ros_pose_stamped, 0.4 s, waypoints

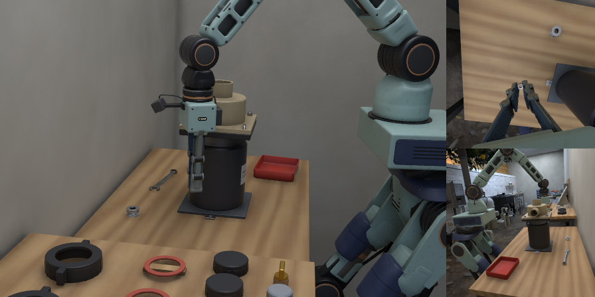R 514 154 137, 0 -1 -100, 24 -97 1, 12. Camera 507 1360 571, -4 -96 -28, -100 3 4
pose: {position: {x: 0.5145, y: 0.1544, z: 0.1367}, orientation: {x: 0.993, y: 0.120, z: -0.002, w: 0.003}}
gripper: {position: 0.0123}

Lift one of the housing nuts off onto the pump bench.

pose: {position: {x: 0.5186, y: 0.1594, z: 0.0505}, orientation: {x: 1.000, y: -0.012, z: 0.003, w: 0.002}}
gripper: {position: 0.0000}
